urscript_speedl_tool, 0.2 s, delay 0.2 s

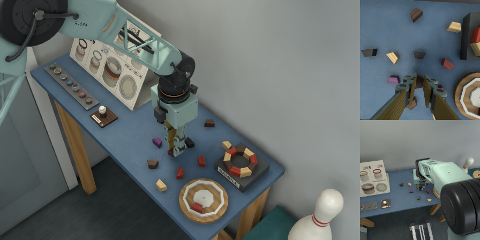R -12 1015 790, 1 100 0, 61 0 -80, 18. Base. Camera 1069, 0 75 66, 100 0 0

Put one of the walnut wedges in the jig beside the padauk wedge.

speedl(in_tool([-0.045, 0.086, -0.039, -0.02, -0.02, -0.67]), a=5)
rq_move(235)
set_base([0.000, 0.000, 0.00])
